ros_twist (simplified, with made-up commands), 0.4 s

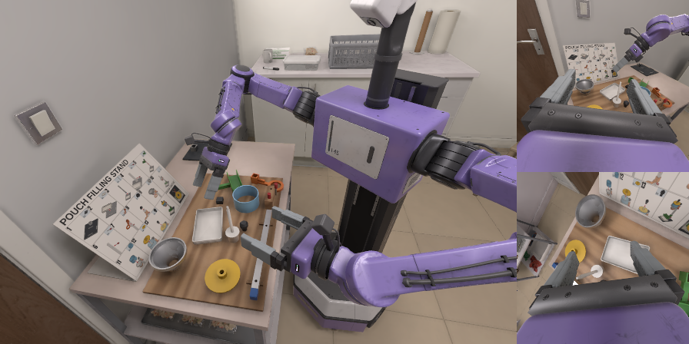R 547 -226 206, 61 12 -79, -7 -98 -20, 94. L 546 80 306, 27 -96 -7, -96 -26 -14, 94. Base. Camera 733 351 710, -45 -65 -62, -79 61 -6

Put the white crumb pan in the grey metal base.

right_twist: {linear: {x: -0.022, y: -0.105, z: 0.031}, angular: {x: -0.22, y: 0.19, z: -0.52}}
right_gripper: {position: 0.094}
left_twist: {linear: {x: 0.000, y: 0.000, z: 0.000}, angular: {x: 0.00, y: 0.00, z: 0.00}}
left_gripper: {position: 0.094}
cmd_vel: {linear: {x: 0.000, y: 0.000}, angular: {z: 0.000}}
